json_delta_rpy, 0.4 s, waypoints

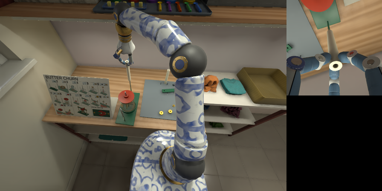R 537 289 331, 12 7 -99, 76 63 14, 14, tips 0 -14 145, 14 8 145, -13 7 145. Base. Camera 13 156 737, 58 4 -81, 7 -100 0

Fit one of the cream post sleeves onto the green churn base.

{"arm": {"position": {"x": -1.0, "y": -0.9, "z": -120.8}, "grip": 0.00, "thumb": {"thumb_x": 1.0, "thumb_y": 16.0, "thumb_z": -9.0}, "index": {"index_x": -23.1, "index_y": -13.0, "index_z": -15.9}, "middle": {"middle_x": 21.9, "middle_y": -9.7, "middle_z": -14.0}}, "base": {"forward": 0.0, "left": 0.1, "turn_left": 0.0}}
